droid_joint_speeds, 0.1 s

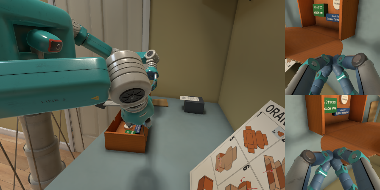R joints 50 38 -42 72 99 -71 -24, 536 -146 174, -1 71 -70, 66 54 53, 0, tips 0 -7 122, 9 0 123, 0 3 120, -9 0 123. L joints 40 45 -32 80 97 -73 -20, 517 212 172, 6 -71 -71, -73 46 -52, 4, tips 0 9 121, 5 0 124, 0 -8 121, -7 0 122. Torso joints 543. Base. Camera 605 -529 373, -16 94 -30, 98 18 2

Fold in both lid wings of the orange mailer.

[-0.13, 0.10, 0.00, 0.36, -0.06, 0.08, 0.21, 1.00, 0.000, 0.000, 0.000, 0.000, 0.000, 0.000, 0.000, 0.000, 0.000, 0.000, 0.000, 0.000, -0.14, 0.07, 0.01, 0.32, -0.05, 0.08, 0.17, 0.99, 0.000, 0.000, 0.000, 0.000, 0.000, 0.000, 0.000, 0.000, 0.000, 0.000, 0.000, 0.000, 0.000, 0.000, 0.000, 0.00]
